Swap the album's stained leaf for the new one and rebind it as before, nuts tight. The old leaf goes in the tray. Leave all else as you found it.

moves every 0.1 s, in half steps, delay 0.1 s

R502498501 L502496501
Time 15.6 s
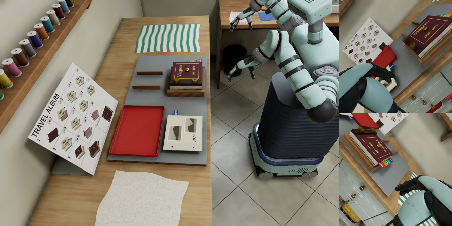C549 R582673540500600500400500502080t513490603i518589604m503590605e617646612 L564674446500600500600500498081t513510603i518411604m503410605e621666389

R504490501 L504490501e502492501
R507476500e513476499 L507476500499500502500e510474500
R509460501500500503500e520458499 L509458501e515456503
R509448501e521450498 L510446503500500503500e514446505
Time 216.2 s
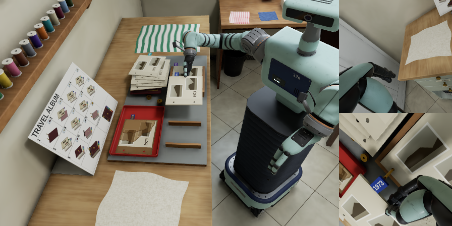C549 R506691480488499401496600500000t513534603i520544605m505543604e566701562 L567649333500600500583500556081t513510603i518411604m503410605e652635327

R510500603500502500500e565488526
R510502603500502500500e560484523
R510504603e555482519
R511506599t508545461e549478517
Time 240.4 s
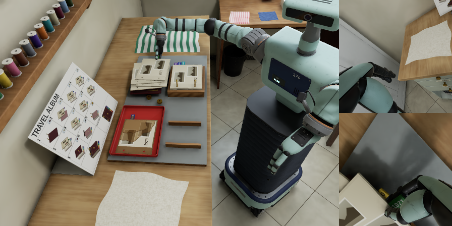C549 R466707535485517403502598517000t513533604i521544605m505544605e547678561 L567649333500600500583500556081t513510603i518411604m503410605e652635327

R503472500489500502500t510545460i491472482m497474480
R506452499482500502500t509544461
R504436501478500504500i491471481
R503442500480500503500
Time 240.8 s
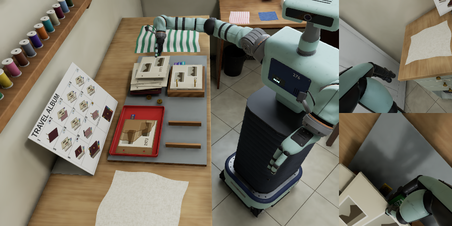C549 R466699535485507401502600507000t514534603i520544606m505543605e546676561 L567649333500600500583500556081t513510603i518411604m503410605e652635327

R504458498486498502500
R503476500
R503490500497500500500
hold
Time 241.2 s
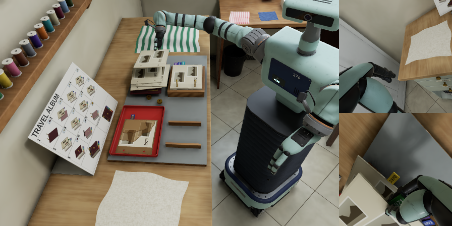C549 R466692535486499401500600499000t513534603i520544606m505543605e546675561 L567649333500600500583500556081t513510603i518411604m503410605e652635327

hold
hold
hold
hold
R506496499
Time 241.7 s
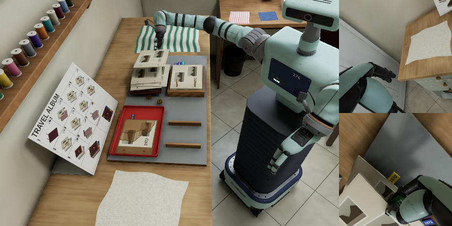C549 R466692535486498401500600498000t513534603i520544606m505543605e546675561 L567649333500600500583500556081t513510603i518411604m503410605e652635327

hold
hold
hold
R517496493502500501500
R536496484503500502500
